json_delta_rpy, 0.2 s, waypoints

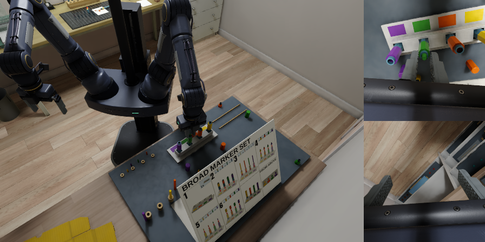R 390 -200 1077, 0 0 -100, 0 100 0, 110. L 376 366 973, -1 0 -100, -47 88 1, 19. Base. Camera 905 366 1726, -62 -4 -78, -9 100 2

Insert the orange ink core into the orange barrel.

{"right": {"position": {"x": 0.2, "y": 0.0, "z": -0.1}, "rotation": {"roll": 0.0, "pitch": -0.1, "yaw": 0.0}}, "left": {"position": {"x": 0.6, "y": 0.3, "z": 10.3}}, "base": {"forward": 0.1, "left": -0.1, "turn_left": 0.0}}
